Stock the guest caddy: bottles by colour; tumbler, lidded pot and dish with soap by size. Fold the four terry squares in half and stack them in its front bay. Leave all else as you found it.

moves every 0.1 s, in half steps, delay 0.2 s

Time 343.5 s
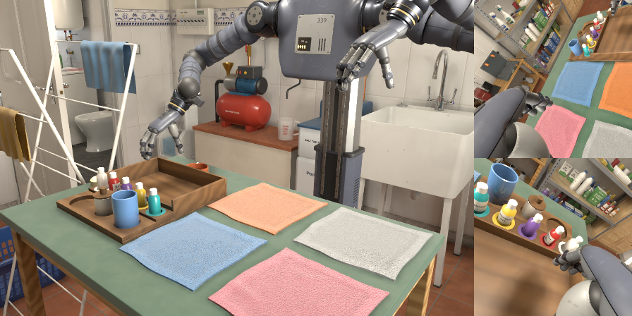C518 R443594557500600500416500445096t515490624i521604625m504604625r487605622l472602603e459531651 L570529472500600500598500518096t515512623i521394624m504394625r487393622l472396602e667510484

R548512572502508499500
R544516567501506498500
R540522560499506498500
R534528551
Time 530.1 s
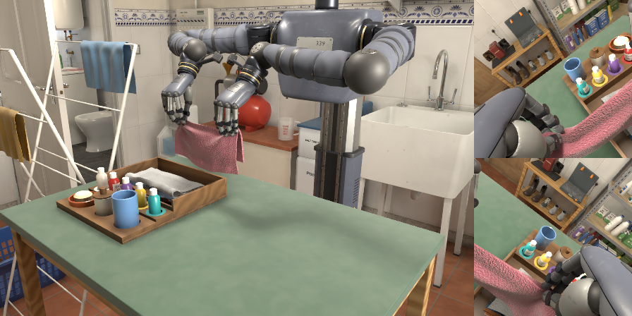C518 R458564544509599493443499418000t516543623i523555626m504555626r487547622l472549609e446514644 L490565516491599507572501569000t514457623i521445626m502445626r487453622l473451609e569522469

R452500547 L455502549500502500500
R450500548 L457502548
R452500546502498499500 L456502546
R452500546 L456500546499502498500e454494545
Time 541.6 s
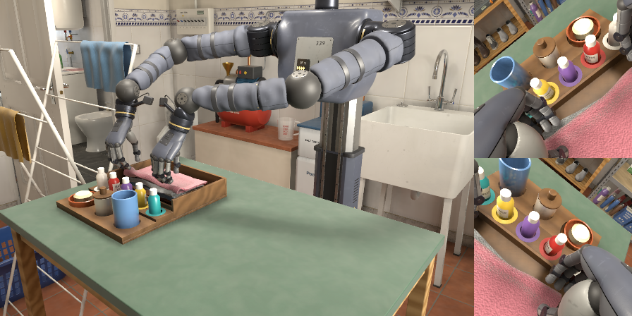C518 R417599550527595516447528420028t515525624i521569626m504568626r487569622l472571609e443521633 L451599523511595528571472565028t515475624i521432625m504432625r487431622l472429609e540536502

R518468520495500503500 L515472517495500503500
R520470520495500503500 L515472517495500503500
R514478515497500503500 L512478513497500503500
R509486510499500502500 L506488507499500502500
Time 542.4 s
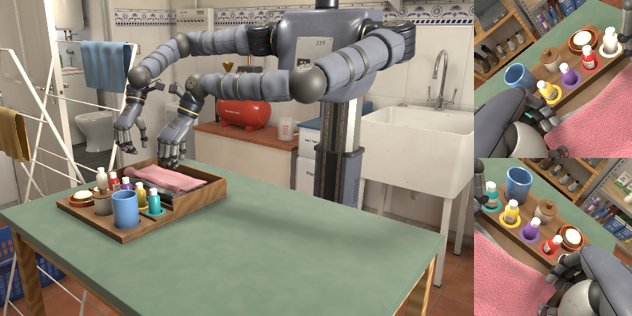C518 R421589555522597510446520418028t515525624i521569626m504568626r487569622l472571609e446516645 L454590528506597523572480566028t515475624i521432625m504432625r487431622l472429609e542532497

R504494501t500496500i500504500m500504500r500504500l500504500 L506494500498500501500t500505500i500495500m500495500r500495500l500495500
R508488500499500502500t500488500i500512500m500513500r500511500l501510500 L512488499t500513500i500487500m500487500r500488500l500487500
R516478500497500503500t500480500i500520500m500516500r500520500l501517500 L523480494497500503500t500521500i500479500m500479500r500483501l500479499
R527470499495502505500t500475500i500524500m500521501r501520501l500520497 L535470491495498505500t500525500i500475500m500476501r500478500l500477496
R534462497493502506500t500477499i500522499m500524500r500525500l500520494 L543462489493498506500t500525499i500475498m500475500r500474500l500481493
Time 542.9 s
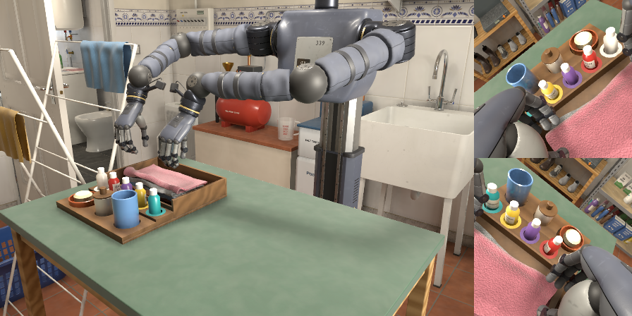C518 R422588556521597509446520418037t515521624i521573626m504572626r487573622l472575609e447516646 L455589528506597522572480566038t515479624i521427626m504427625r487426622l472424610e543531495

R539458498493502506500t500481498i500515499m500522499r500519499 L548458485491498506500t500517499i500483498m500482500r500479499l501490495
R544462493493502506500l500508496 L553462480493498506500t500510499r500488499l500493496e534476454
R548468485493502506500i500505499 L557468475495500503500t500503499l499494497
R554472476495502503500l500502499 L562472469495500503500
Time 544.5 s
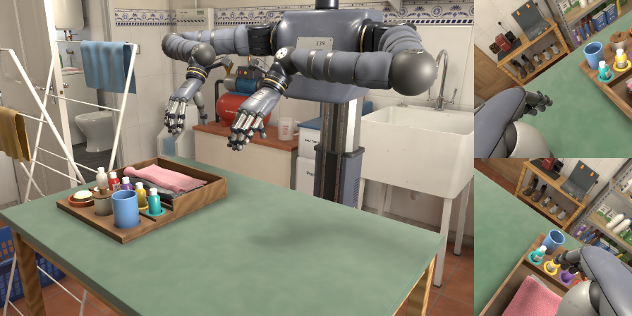C518 R468567535509599492440499420096t515488623i521606624m504606625r487606622l473603603e442516631 L509568500491599508570501572096t515512623i521394624m504394625r487393621l472396602e592521460

R559498458498502501500e497504408 L566500450500498500500
R561498457498504501500 L566498450499496502500
R562498459 L565496448
R560498460498502501500 L565498448500498500500e598484520
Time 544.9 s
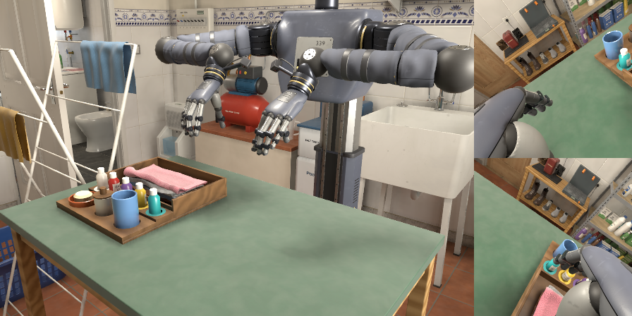C518 R481567525509599491439498421096t515488623i521606624m504606625r487606622l473603603e440518612 L523567488490599507569502573096t515512623i521394624m504394625r487393621l472396602e614519458

R559498458 L566498450500498500500e600482526
R559500458498502501500 L566498450499496502500e595482533
R557498458498504501500 L564498450
R553498464 L556498454
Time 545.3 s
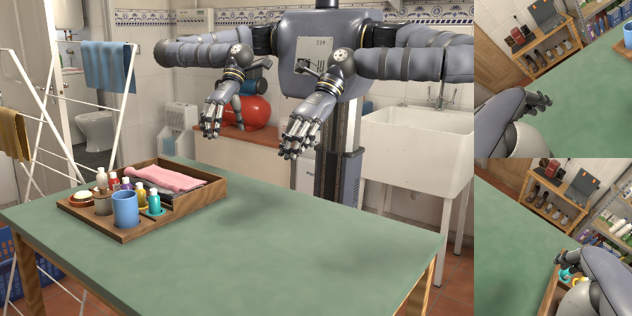C518 R495566516508599489437497422096t515488623i521606624m504606625r487606622l473603603e443520591 L538567477488599506567503574096t515512623i521394624m504394625r487393621l472396602e636517463

R546498470 L550500460500498500500
R531500477498502501500 L534498473
R517500487 L519498485
R507500496 L507500494
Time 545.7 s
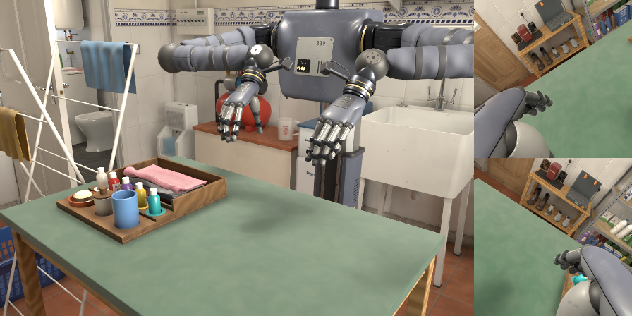C518 R507566507508599488436496424096t515488623i521606624m504606625r487606622l473603603e450523575 L551566467487599506565504575096t515512623i521394624m504394625r487393622l472396602e653514471

L501500498
hold
hold
hold
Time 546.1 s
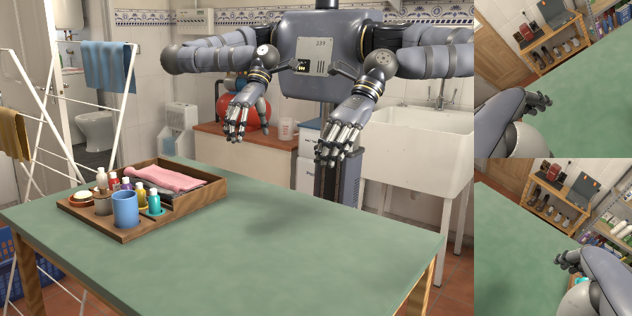C518 R509566506508599488435495424096t515488623i521606624m504606625r487606622l473603603e452523571 L553566465487599506565504576096t515512623i521394624m504394625r487393621l472396602e657513473

hold
hold
hold
hold
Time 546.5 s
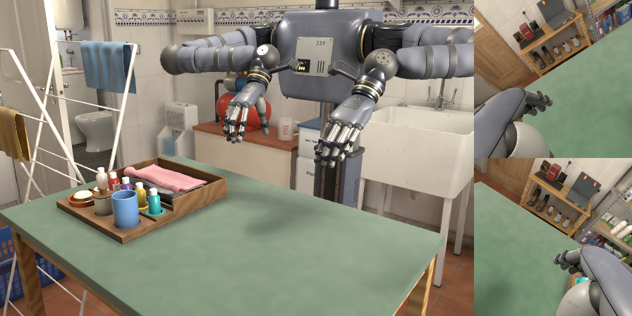C518 R509566506508599488435495424096t515488623i521606624m504606625r487606622l473603603e452523571 L553566464487599506565504576096t515512623i521394624m504394625r487393621l472396602e657513473

hold
hold
hold
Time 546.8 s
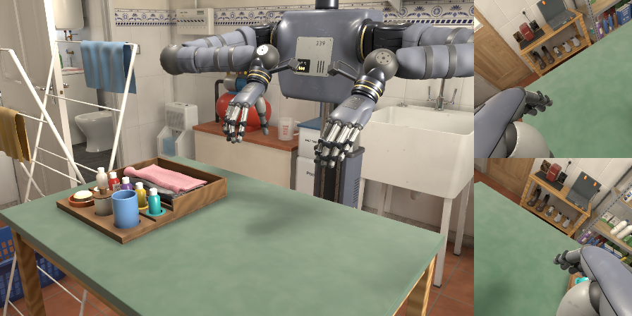C518 R509566506508599488435495424096t515488623i521606624m504606625r487606622l473603603e452523571 L553566464487599506565504576096t515512623i521394624m504394625r487393621l472396602e657513473

hold
hold
hold
hold
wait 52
done
